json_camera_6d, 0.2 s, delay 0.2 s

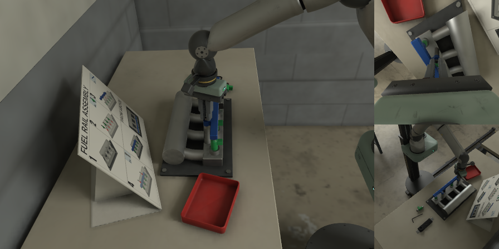R 57 -28 943, 7 77 64, -89 -24 39, 9. Camera 729, -8 -77 -63
{"arm": {"position": [0.057, -0.028, 0.943], "rotation": [-0.449, 0.595, -0.667, -0.891, -0.238, 0.387], "gripper": 0.009}}

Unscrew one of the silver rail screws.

{"arm": {"position": [0.057, -0.027, 0.942], "rotation": [0.459, 0.533, -0.711, -0.885, 0.346, -0.313], "gripper": 0.000}}
